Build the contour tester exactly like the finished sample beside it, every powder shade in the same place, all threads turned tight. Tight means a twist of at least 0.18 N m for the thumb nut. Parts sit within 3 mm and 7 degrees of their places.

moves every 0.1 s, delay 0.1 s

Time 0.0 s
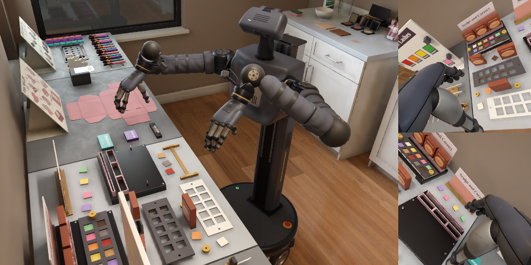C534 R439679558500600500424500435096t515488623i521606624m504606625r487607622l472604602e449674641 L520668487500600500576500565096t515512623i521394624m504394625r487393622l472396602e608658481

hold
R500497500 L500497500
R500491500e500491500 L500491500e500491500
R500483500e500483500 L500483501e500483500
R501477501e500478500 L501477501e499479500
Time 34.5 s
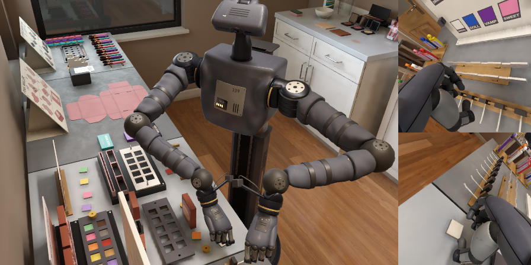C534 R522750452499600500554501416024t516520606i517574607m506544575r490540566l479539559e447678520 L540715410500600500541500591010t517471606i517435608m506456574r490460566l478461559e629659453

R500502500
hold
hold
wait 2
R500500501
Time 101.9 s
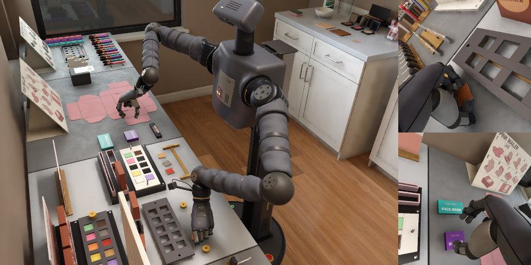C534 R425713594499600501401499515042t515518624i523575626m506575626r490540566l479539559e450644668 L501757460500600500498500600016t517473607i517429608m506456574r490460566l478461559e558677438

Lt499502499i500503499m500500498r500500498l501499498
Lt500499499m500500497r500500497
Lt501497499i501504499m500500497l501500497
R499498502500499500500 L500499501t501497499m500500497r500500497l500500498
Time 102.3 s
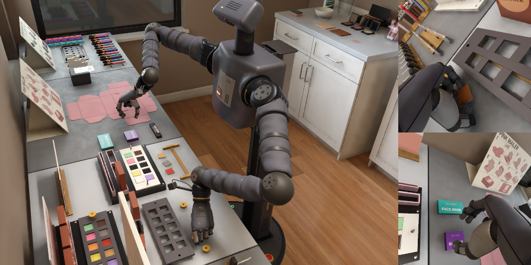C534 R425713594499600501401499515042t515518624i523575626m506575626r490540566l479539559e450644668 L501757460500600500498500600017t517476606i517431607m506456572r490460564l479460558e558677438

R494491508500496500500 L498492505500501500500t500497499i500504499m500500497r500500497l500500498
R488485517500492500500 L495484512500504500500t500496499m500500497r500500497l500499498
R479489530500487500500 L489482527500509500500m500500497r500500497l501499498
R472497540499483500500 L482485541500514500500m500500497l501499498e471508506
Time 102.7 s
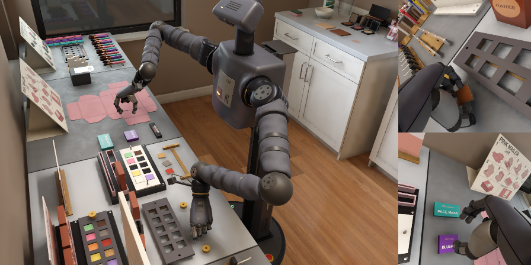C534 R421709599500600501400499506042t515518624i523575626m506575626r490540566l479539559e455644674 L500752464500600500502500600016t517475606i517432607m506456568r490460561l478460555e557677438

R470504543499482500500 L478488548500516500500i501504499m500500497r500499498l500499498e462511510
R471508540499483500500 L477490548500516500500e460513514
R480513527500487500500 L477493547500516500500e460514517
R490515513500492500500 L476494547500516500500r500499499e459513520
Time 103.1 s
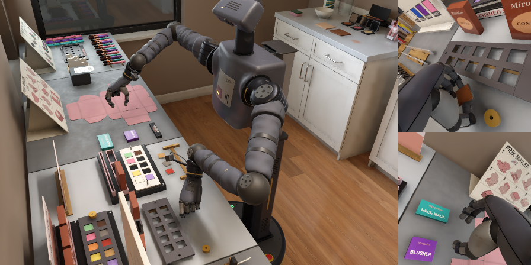C534 R409711617500600500402500481042t515518624i523575626m506575626r490541566l479539559e473650690 L490747485500600500526500596016t517475606i518432607m506456565r490459558l478459552e542682442

R497510505 L475494547501515500500e459511523
R499504502 L475494546501515500500e460508525
L474494546500516500500e462506526
L473494546500516500500e463503528
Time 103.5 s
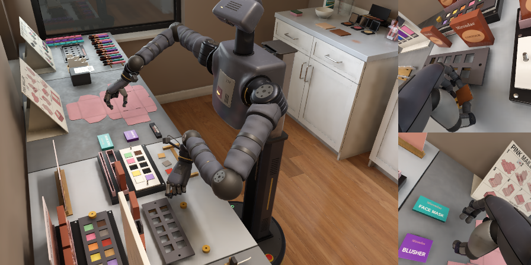C534 R407715619500600500403500476042t515518624i523575626m506575626r490541566l479539559e476651691 L479745505500600500548500587016t517475606i518432607m506456565r490458558l478459552e524687452

L471495545501516500500e465500529
L469496543501516500500e468498529
L467497542500516500500e470496529
L465497541500516500500e473495529
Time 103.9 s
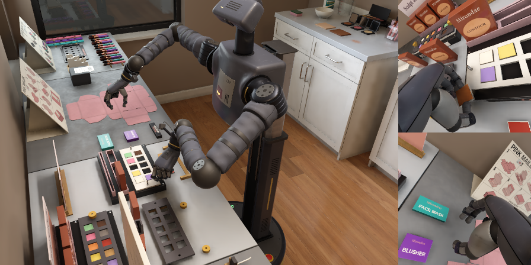C534 R407715619500600500403500476042t515518624i523575626m506575626r490541566l479539559e476651691 L466743525501600500568499573016t517475606i518432607m506456565r490458558l478459552e508687465

L463498537501516501500e476493527
L459499532501516501500e479490523
L455502523501516500500
L453504514501515501500
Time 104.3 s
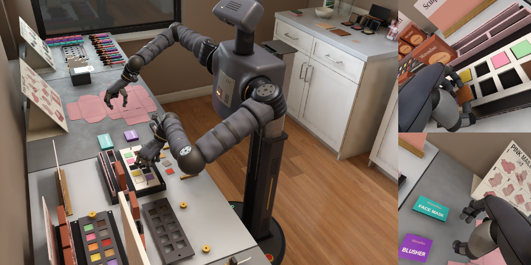C534 R407715619500600500403500476043t515518624i523575626m506575626r490541566l479539559e476651691 L449742541501600500584499554016t517475606i518432607m506456565r490458558l478459552e497684478

L463508505500511501500
L476510498500507501500
L489507496
L497503497501501501500
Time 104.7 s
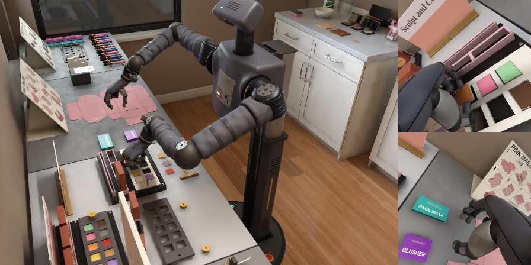C534 R407715619500600500403500477042t515518624i523575626m506575626r490541566l479539559e476651691 L435745544501600500591499541016t517475606i518432607m506456565r490458558l478459552e493682482

L500500499
hold
hold
hold
R500499499
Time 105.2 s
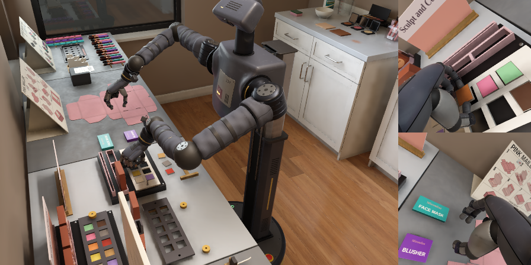C534 R407715619500600500403500476042t515518624i523575626m506575626r490541566l479539559e476651691 L434746543500600500592500540016t517475606i518432607m506456565r490458558l478459552e494682482

hold
hold
hold
L501502500
L502503501
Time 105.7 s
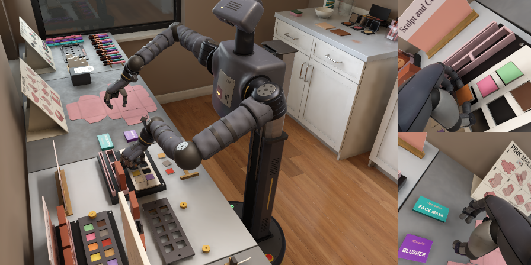C534 R407715619500600500403500477042t515518624i523575626m506575626r490541566l479539559e476651691 L434746543500600500591500540016t517475606i518432607m506456565r490458558l478459552e494682482

L502504501
L501504501
L500503500
hold
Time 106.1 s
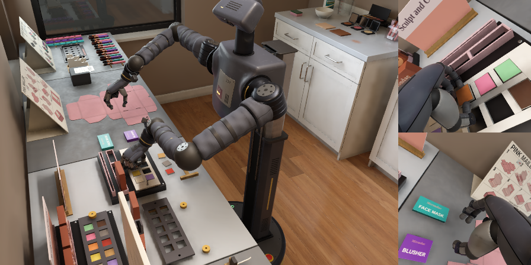C534 R407715619500600500403500476042t515518624i523575626m506575626r490541566l479539559e476651691 L435747543500600500591500540016t517475606i518432607m506456565r490458558l478459552e494683482

hold
Lt500498500
Lt500499500i500501500
Lt500501500i500499500
Lt500502500i500498500
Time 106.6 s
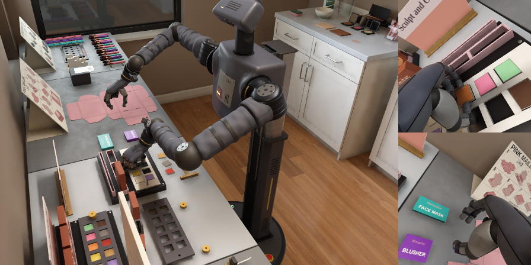C534 R407715619500600500403500476042t515518624i523575626m506575626r490541566l479539559e476651691 L435748543500600500591500540016t517475607i518432607m506456565r490458558l478459552e494683482

Lt500503500i500497500
hold
hold
L501497500
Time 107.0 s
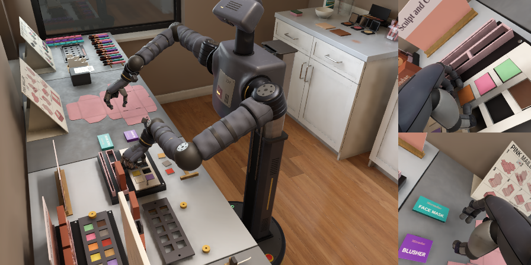C534 R407715619500600500403500476042t515518624i523575626m506575626r490541566l479539559e476651691 L435748543500600500591500540020t517478606i518429607m506456565r490458558l478459552e494683482

L501492501499501499500e497492499
L502489504499509500500m500500503r500500502l500500502e498488494
L505489508500517500500i499500500m500500506r500502503l500500503e501489489
L510492511500523500500m500500506r500501506l500502505e503490487
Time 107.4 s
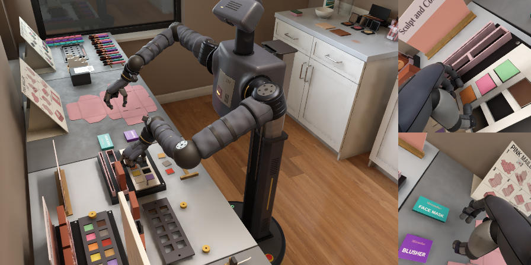C534 R407715619500600500403500477042t515518624i523575626m506575626r490541566l479539559e476651691 L435745544500600500594500535021t517478607i518428607m506456565r490458558l478459553e493681481

R500500499 L512495514500526500500m500500505l500501503e503490487
L512498515501527500500m500500504r500500504e503491488
L512499516501527500500l500500502e502491491
L513500515500527499500r500500502
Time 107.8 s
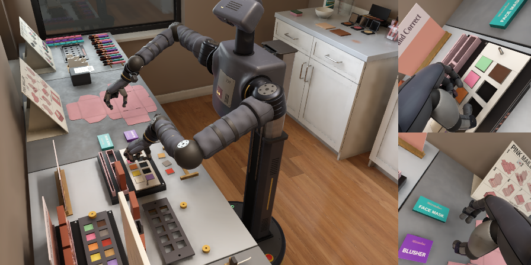C534 R407715619500600500403500476042t515518624i523575626m506575626r490541566l479539559e475651691 L440743550500600500600500498021t517478607i517428607m506456573r490460564l478460557e495676476

L513500516500527499500
L513501516501527500500l501501501
L513502515501527500500
L512502515500527500500e494484502
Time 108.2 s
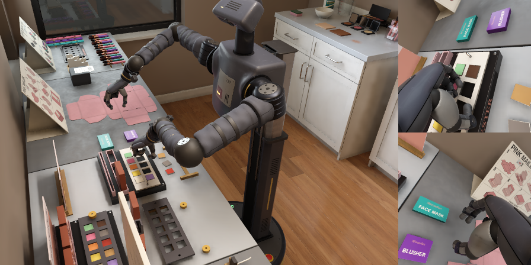C534 R407715619500600500403500477042t515518624i523575626m506575626r490541566l479539559e475651691 L446743557501600500590499457021t517478607i517428607m506456574r490460566l478460559e495673473

L512503516500528500500e491479505
L512503515500528499500
L512504515500527499500
L512504515501527500500e492492512
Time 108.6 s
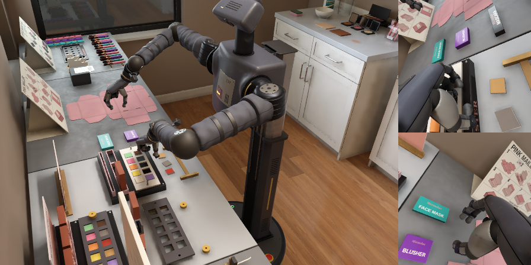C534 R407715619500600500403500476042t515518624i523575626m506575626r490541566l479539559e475651691 L451744564501600499565499424021t517478607i517428607m506456574r490460566l479461560e491664476

L512505515501527500500e497507508
L512507514500527500500e497514511
L511509513500527500500
L509512510500523500500
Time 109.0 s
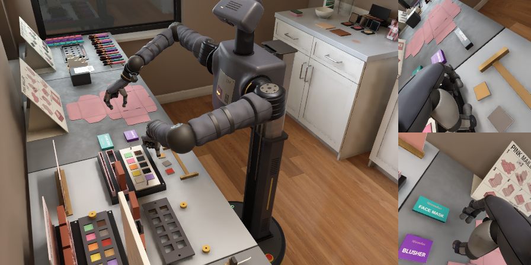C534 R407715619500600500403500476042t515518624i523575626m506575626r490541566l479539559e475651691 L456747571500600499529499404021t517478607i517428607m506456574r490460566l479461560e489665481

L506513506500517500500
L503509503500509500500
hold
hold
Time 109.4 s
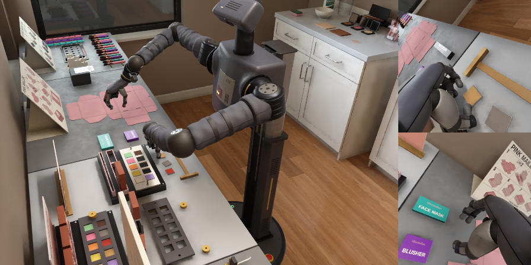C534 R407715619500600500403500477042t515518624i523575626m506575626r490541566l479539559e475651691 L459751574500600499503499400021t517478607i517428607m506456574r490460566l479461560e489672485

L500500499500500500500
hold
L500500500
Lt499504500i499496500
L500503500501500500500
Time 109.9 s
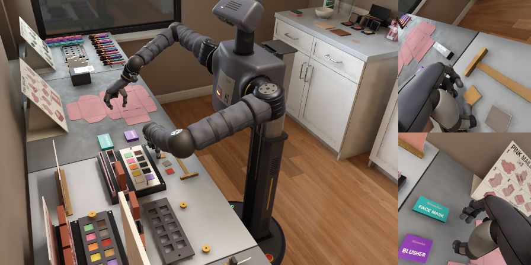C534 R407715619500600500403500477042t515518624i523575626m506575626r490541566l479539559e475651691 L459752574500600499503499400021t517478607i517428607m506456574r490460566l479461560e489672484

L500508500
L500512500i500499500
L500512500
L500508500
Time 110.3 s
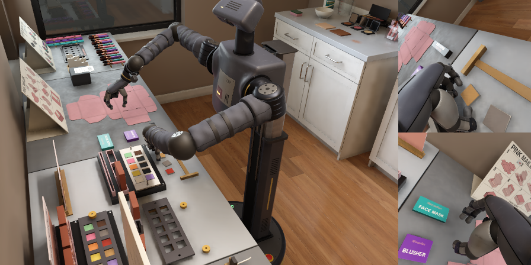C534 R407715619500600500403500476042t515518624i523575626m506575626r490541566l479539559e475651691 L459754574500600500503500400027t516482607i516425607m506456574r490460566l479461560e489675485

hold
hold
Lt500496500i500504501
Lt501489500i501511501
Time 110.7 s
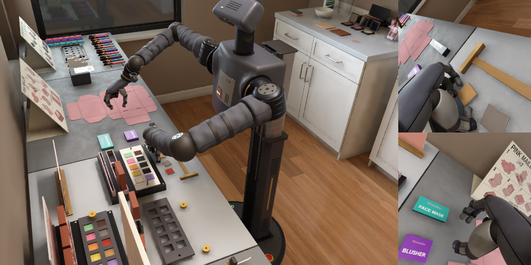C534 R407715619500600500403500476042t515518624i523575626m506575626r490541566l479539559e475651691 L459757574500600500503500400027t516482607i516425607m506456574r490460566l479461560e490677485

Lt500498500i500502500r500500499
Lt500497499i500502499m500500497r500500497l500500497
Ll501500497
Lt500497499i500502499m500500497r500500497
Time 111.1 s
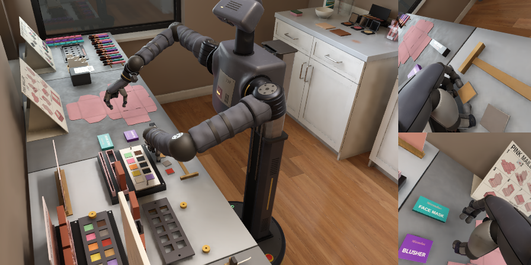C534 R407715619500600500403500477042t515518624i523575626m506575626r490541566l479539559e475651691 L459757574500600500503500400018t516476606i517430607m506456572r490460564l479461558e490676485

Lt501497499i501503499m500500497r500500497l501499498
Lm500500497r500500497l500500498
Lm500500497r500500497l500500498
Lt500497500i500503500m500500497r500500497l500500498
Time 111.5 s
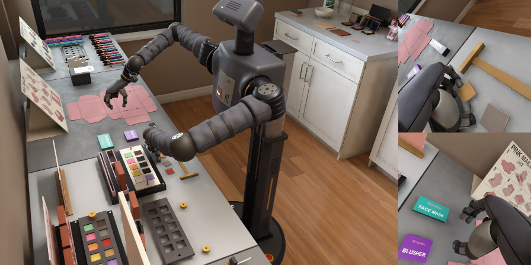C534 R407715619500600500403500476042t515518624i523575626m506575626r490541566l479539559e475651691 L459757574500600500503500400017t517475606i517431607m506456569r490460561l479460555e490677485

L500498499m500500497r500499498l500499498
L500489498i500504500
L498480494501498501500t500496499r499499499l500499499e499483490
L493474480501495501500
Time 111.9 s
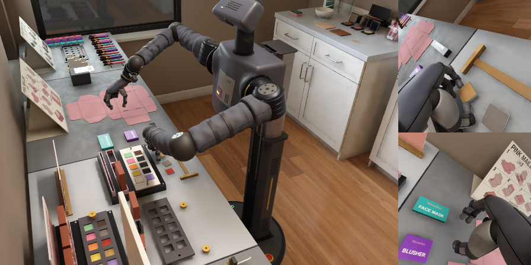C534 R407715619500600500403500476042t515518624i523575626m506575626r490541566l479539559e475651691 L459753573500600500503500400016t517475606i517431608m506456565r490459558l479460553e490675485

L489472465500494500500
L485478454500493499500t501496499i501504498r500499499
L484486450500492499500
L483493449500492500500e519496472
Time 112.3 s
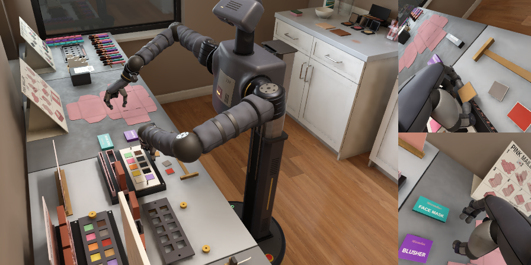C534 R407715619500600500403500476042t515518624i523575626m506575626r490541566l479539559e475650691 L453743557500600501513501401016t517475606i517431607m506456565r490458558l478459552e494667473

L484499452500493500500e518499477
L488507465500495500500e513504486
L493514480500497500500
L497510491
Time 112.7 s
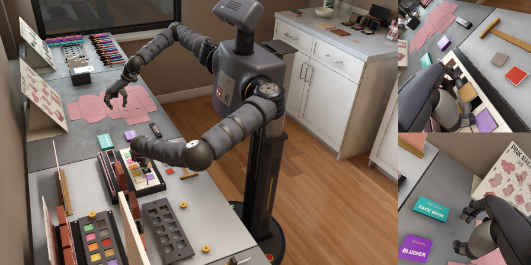C534 R407715619500600500403500476042t515518624i523575626m506575626r490541566l479539559e475650691 L447744539500600501523501403016t517475607i517432607m506456565r490458557l478459552e501667462

hold
L500500500
hold
hold
L500502500499498500500
